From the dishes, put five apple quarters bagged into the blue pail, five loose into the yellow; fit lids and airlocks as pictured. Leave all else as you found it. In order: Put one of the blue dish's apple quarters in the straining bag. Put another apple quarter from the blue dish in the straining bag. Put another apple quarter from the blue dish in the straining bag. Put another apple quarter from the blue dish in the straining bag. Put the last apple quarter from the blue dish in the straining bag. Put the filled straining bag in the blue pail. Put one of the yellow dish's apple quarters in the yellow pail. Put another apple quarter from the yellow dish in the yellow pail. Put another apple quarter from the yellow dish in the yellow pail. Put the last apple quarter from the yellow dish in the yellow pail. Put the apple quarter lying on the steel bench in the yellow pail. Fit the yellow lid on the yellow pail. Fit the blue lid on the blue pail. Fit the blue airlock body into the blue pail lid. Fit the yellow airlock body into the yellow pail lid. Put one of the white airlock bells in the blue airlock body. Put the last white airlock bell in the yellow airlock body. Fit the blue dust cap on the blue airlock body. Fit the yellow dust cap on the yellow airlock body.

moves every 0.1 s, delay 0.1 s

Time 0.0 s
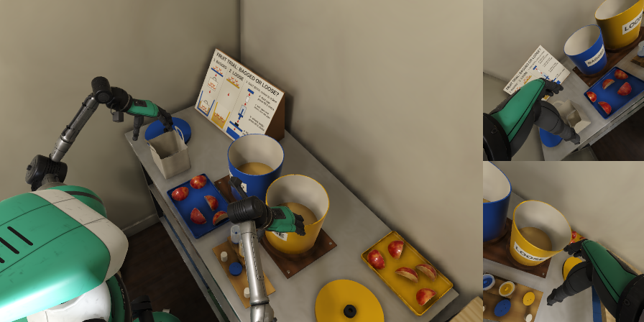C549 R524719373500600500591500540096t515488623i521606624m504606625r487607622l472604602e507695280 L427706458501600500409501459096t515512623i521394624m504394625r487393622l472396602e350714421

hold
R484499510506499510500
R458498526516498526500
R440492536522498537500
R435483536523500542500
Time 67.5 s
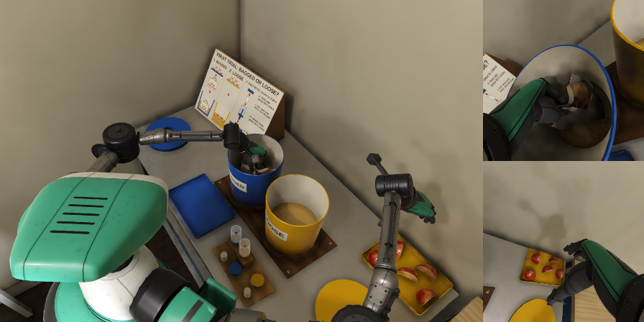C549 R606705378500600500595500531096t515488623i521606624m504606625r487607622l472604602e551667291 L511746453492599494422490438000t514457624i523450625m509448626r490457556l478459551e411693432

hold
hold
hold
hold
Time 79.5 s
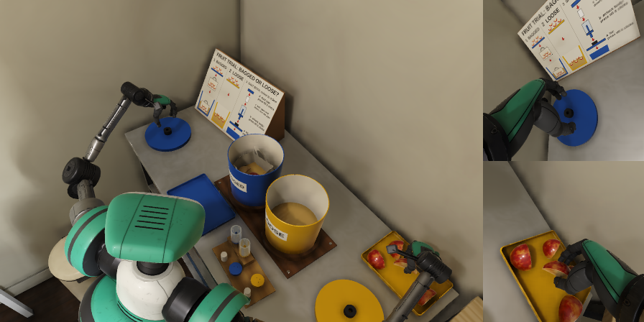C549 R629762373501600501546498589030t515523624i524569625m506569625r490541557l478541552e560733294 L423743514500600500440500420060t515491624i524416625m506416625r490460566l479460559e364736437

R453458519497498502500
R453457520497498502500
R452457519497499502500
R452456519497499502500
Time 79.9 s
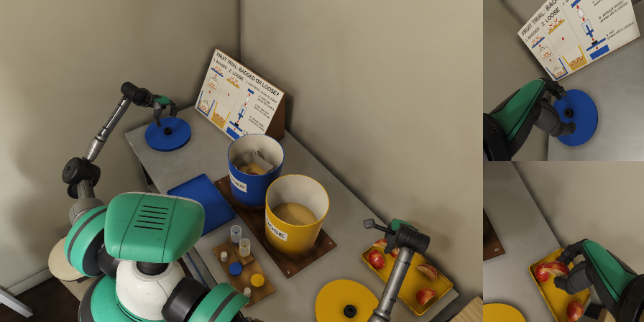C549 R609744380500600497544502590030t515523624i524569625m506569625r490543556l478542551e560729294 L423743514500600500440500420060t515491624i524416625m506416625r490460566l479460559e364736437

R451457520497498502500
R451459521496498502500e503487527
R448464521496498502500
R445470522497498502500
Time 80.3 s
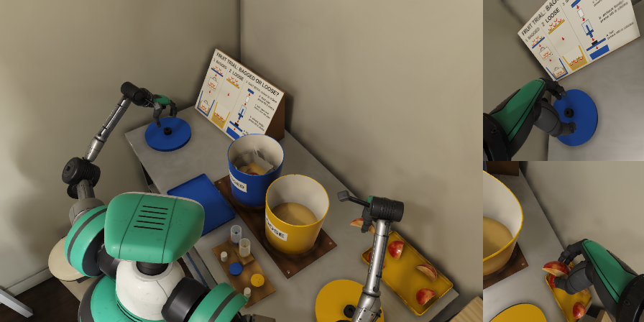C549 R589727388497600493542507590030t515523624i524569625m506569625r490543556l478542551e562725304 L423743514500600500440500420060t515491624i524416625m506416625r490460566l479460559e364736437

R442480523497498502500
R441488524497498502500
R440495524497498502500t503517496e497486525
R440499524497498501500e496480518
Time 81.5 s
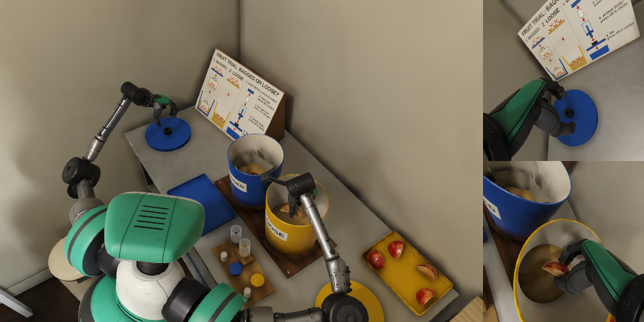C549 R541742406494599484537517591030t516523624i524569625m506568625r490543556l478542551e562725318 L423743514500600500440500420060t515491624i524416625m506416625r490460566l479460559e364736437

R500520500
hold
hold
hold
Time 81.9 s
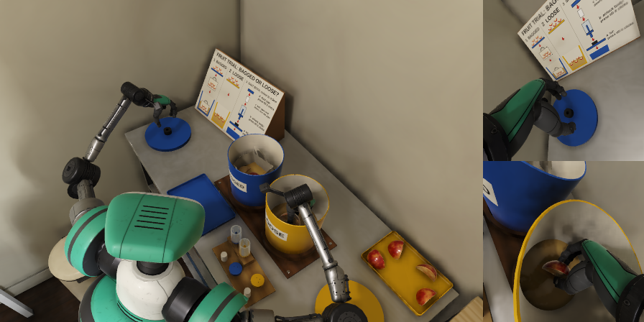C549 R541752406493599484537517591030t516523624i524569625m506568625r490543556l478542551e562728315 L423743514500600500440500420060t515491624i524416625m506416625r490460566l479460559e364736437

R500499500t501514497i499493498m500494498
Rt500505499i499497499m500498499
R500498500t500499500i500501500m500501500
R500495500t500499500i500501500m500501500
R500482500t500498500i500502500m500502500
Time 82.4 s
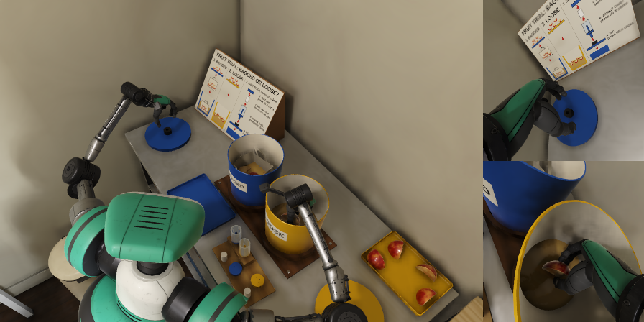C549 R541752406493599484537517591032t516522624i524569625m507569625r490543556l478542551e562728315 L423743514500600500440500420060t515491624i524416625m506416625r490460566l479460559e364736437

R500467500t500498500i500502500m500502500
R499450500t500495500i500506500m500506500r500499501l500499501
R500438500500501500500t500493500i500508500m500508500r500499502l501497503
R503433499500505500500t499495500m500507500r500498506l501497504e494469520
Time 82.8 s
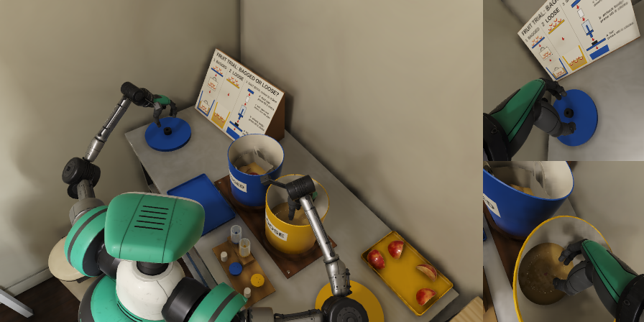C549 R541739406493599484537517591038t516519624i524572625m507572625r490543556l478542551e562724319 L423743514500600500440500420060t515491624i524416625m506416625r490460566l479460559e364736437

R509437498501510499500r500499504l501499505e493463511
R530458494502518499500l500500504e496472497
R554481490502525498500r500498503l500500502e500489488
R567498488502528498500r500498503l500500502e502499486
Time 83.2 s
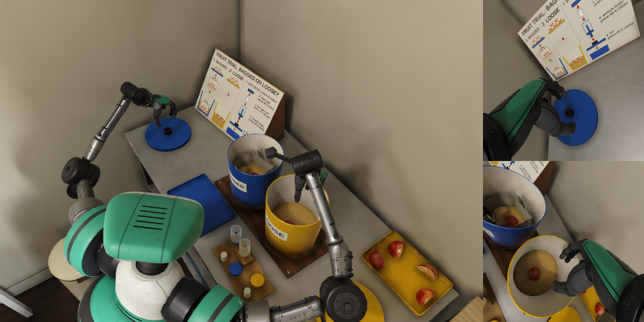C549 R546715405492599487550515585050t515514624i524579625m507579625r490541561l479540556e559711323 L423743514500600500440500420060t515491624i524416625m506416625r490460566l479460559e364736437

R568505488502528497500r500499503e502502487
R565515488502528497500l500500502e503506488
R562524489501528496500r500501501e502509489
R559535490501528496500r500501501 Le500501499
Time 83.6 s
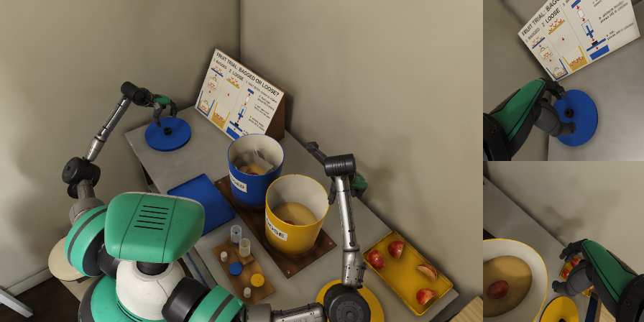C549 R574716401490599494580512559050t515514624i524579625m507579625r490539564l478540558e560712318 L423743514500600501440500420060t515491624i524416625m506416625r490460566l479460559e364736437

R554540491501528495500r500501501l501500501
R551551490500528496500r500500501e503517497
R551546492501527495500r500500501e502511501
R550547491500526495500e501512507
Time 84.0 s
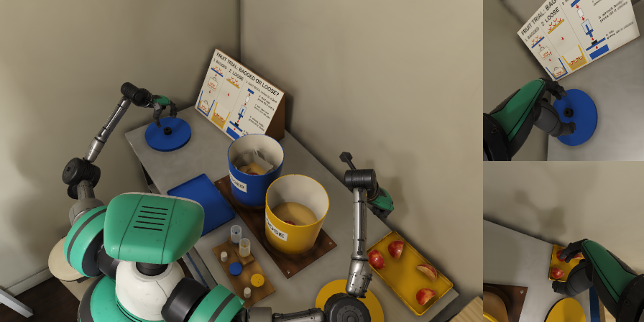C549 R598732398492600498597508523050t515514624i524579625m507579625r490540565l479539559e561717316 L423743514500600500440500420060t515491624i524416625m506416625r490460566l479460559e364737437

R549548491500526495500e500513514
R548547492500527495500
R546545492499526496500
R538538494499521497500
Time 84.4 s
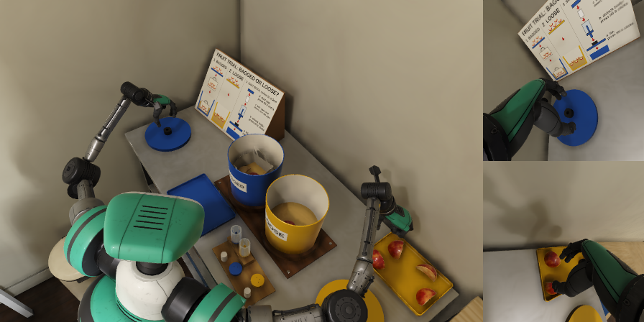C549 R619751394497600501599503485050t515514624i524579625m507579625r490540566l479539560e561722322 L423743514500600501440500420060t515491624i524416625m506416625r490460566l479460559e364736437

R528527496499515497500
R514515498499508497500
R504505499
hold
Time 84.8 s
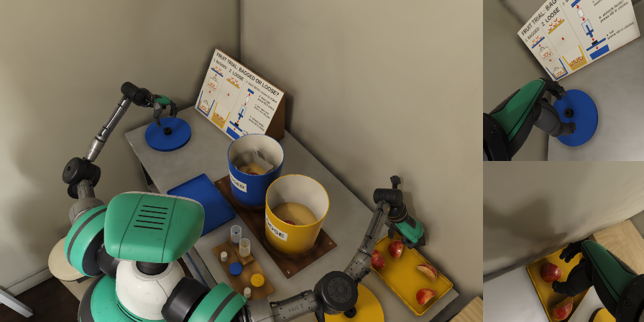C549 R631763393499600500593501462050t515514624i524579625m507579625r490540566l479539560e559725333 L423743514500600500440500420060t515491624i524416625m506416625r490460566l479460559e364736437

R500501500
hold
hold
hold
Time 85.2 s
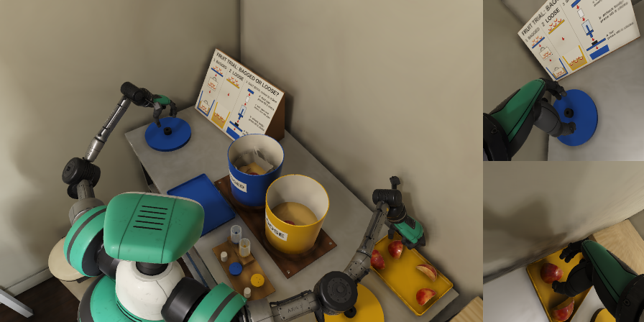C549 R631764393500600500593500462050t515514624i524579625m507579625r490540566l479539560e559725332 L423743514500600500440500420060t515491624i524416625m506416625r490460566l479460559e364736437

hold
hold
hold
hold
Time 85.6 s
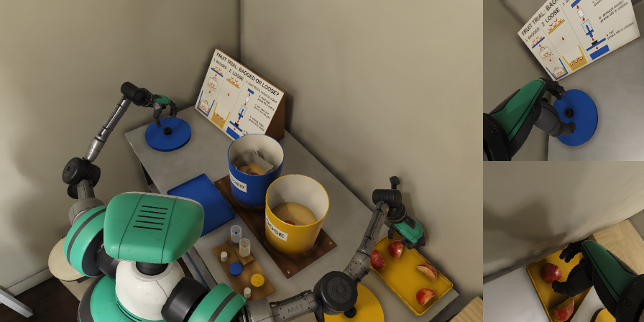C549 R631764393500600500593500462050t515514624i524579625m507579625r490540566l479539560e559725332 L423743514500600500440500420060t515491624i524416625m506416625r490460566l479460559e364736437

R500501500
R499512500
R498523500
R498529500
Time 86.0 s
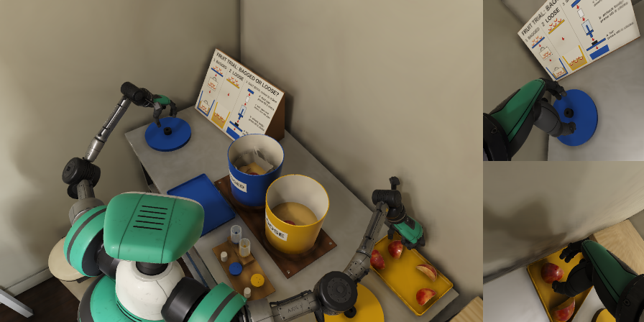C549 R631765393500600500593500462050t515514624i524579625m507579625r490540566l479539560e559726332 L423743514500600500440500420060t515491624i524416625m506416625r490460566l479460559e364736437

R498527500
R499516499
hold
R499499500
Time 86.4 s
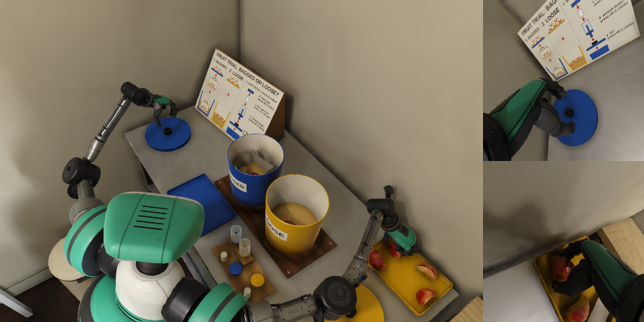C549 R631776393500600500593500462050t515514624i524579625m507579625r490540566l479539560e559731331 L423743514500600500440500420060t515491624i524416625m506416625r490460566l479460559e364736437

hold
hold
R500500500
hold
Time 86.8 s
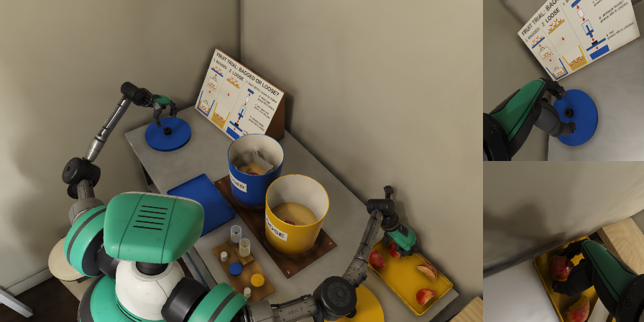C549 R631776393500600500593500462050t515514624i524579625m507579625r490540566l479539560e559731331 L423743514500600500440500420060t515491624i524416625m506416625r490460566l479460559e364736437

Rt500503500i500497500m500497500
Rt500509500i500491500m500492500
Rt500512500i500488500m500488500
Rt500511500i500488500m500488500
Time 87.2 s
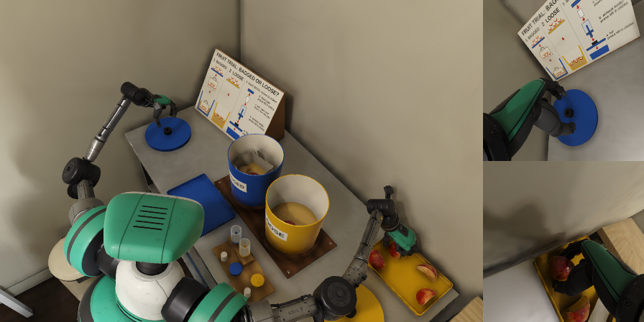C549 R631776393500600500593500462044t515517624i524576625m507576625r490540566l479539560e559731331 L423743514500600500440500420060t515491624i524416625m506416625r490460566l479460559e364736437

Rt500504500i500496500m500488500
Rt501506499i499498499m500499499l500500499
Rt501514496i499496498m499497497r500500497l500500497
Rt502521495i499493498m499496496
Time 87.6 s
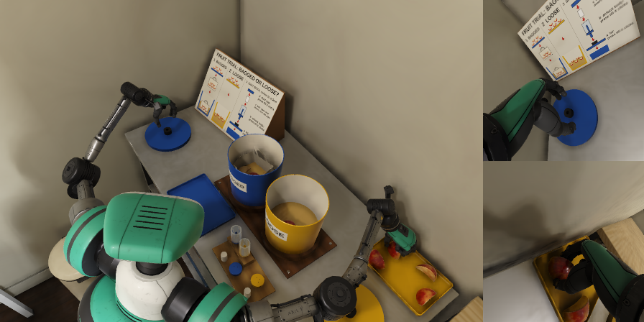C549 R631776393500600500593500462034t515519625i524569626m507568627r490540566l479539560e559731331 L423743514500600500440500420060t515491624i524416625m506416625r490460566l479460559e364736437

Rt501518495i499492498m499493497r500500497
Rt501518496i499490498m500491497r500500497l501501498
Rr500500497l501501498
Rl501501498
